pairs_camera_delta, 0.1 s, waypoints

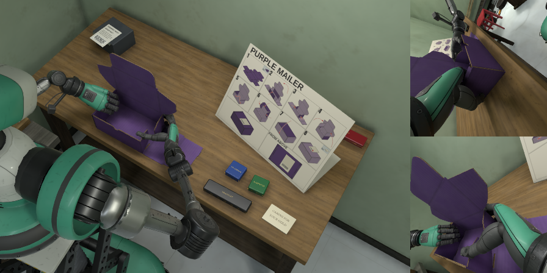R -185 -42 1498, -84 -35 42, 53 -70 47, 96, tips 26 -10 122, 21 110 121, 4 108 123, -12 115 117, -27 102 104. L -343 -103 1584, 32 14 94, -82 -45 34, 8, tips 16 -37 122, 21 -59 125, 4 -62 124, -12 -59 121, -27 -61 109. Base. Camera 2103, 0 -54 -84

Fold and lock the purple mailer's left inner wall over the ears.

R: position x=+0 y=+3 z=+3 rotation rx=+0.4 ry=+0.5 rz=+0.2 grip=-6 thumb thumb_x=-11 thumb_y=+5 thumb_z=+1 index index_x=+0 index_y=-3 index_z=+1 middle middle_x=+0 middle_y=+1 middle_z=+0 ring ring_x=+0 ring_y=-1 ring_z=+0 little little_x=-1 little_y=+2 little_z=-2 | L: position x=+0 y=+4 z=+7 rotation rx=-0.1 ry=+0.3 rz=+0.5 grip=-8 thumb thumb_x=+0 thumb_y=-3 thumb_z=-1 index index_x=+0 index_y=+4 index_z=-1 middle middle_x=+0 middle_y=+2 middle_z=+0 ring ring_x=+0 ring_y=+2 ring_z=+0 little little_x=+0 little_y=+2 little_z=+0 | base forward=+0 left=+1 turn_left=+0.0
